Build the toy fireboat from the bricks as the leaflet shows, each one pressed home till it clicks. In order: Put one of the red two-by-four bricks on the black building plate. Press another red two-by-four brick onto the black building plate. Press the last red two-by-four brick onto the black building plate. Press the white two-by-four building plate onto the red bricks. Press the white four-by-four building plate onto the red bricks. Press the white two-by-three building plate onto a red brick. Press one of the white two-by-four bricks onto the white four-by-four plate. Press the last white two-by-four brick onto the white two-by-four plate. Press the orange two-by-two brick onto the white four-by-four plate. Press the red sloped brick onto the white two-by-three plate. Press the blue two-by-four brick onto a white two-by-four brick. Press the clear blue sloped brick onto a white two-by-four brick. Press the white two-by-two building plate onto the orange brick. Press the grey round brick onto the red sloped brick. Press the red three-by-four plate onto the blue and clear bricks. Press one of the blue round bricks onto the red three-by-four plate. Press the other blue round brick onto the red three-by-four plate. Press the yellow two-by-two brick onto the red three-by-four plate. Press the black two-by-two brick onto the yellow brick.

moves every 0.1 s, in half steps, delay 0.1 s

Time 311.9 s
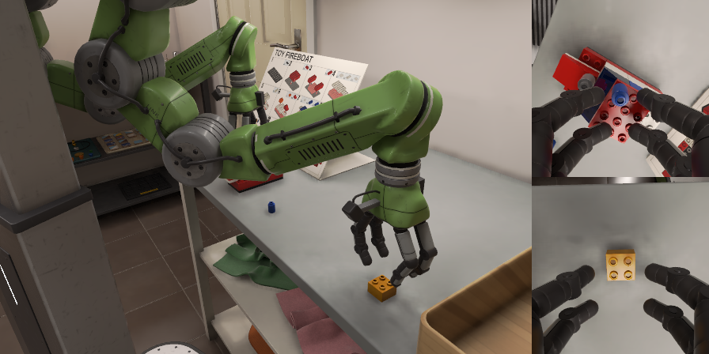C526 R542605379500600500449500586044t518470646i518530646m482530646r482470646e471561402 L486593487503600501550498587030t518523646i518476646m482482646r482518646e413555470

L497468494500502500500t500499500i500502500m500498500
L503470469495510495500t500498500m500503500r500497500
L511480442492520489500t500495499i500507498m500508498r500492498
L516490424490526485500t500500501i500501500m500499500r500501500
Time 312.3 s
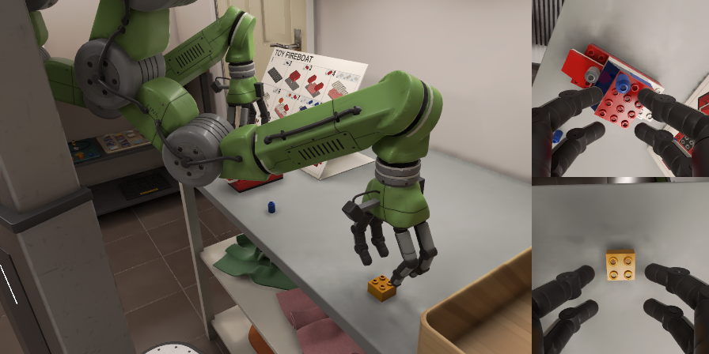C526 R542605379500600500449500586044t518470646i518530646m482530646r482470646e471561402 L486588485505600500553498585029t518522646i518477646m482478646r482522646e413552470

L519498414485528484500t500501501m500497501r500503501
L520500412483530484500
L521502414483530484500t500501500
L518518420484530486500
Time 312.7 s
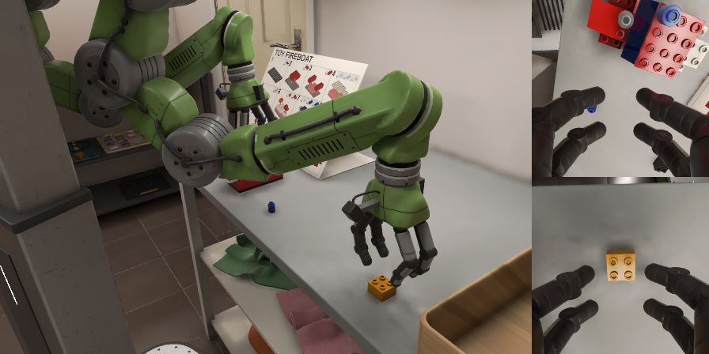C526 R542605379500600500449500586044t518470646i518530646m482530646r482470646e471561402 L491587466514598488569499572027t518521647i518478646m482479647r482521647e412556467

L515538431482530487500
L512556449482528487500
L507564467484524488500
L501556482487518492500
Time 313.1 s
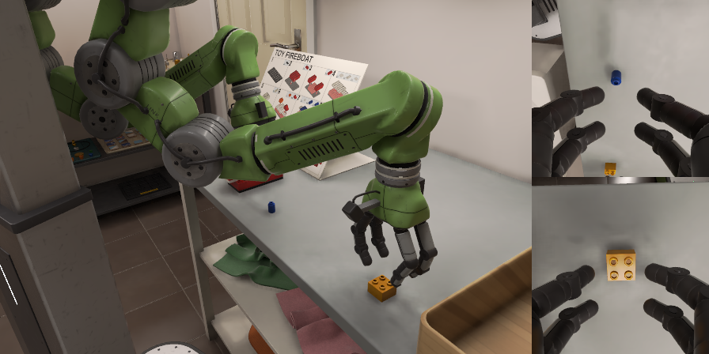C526 R542605379500600500449500586044t518470646i518530646m482530646r482470646e471561402 L495595450518594473584500555028t518522647i518478646m482478647r482522647e411563465

L500540490489514494500
L499522496
hold
hold
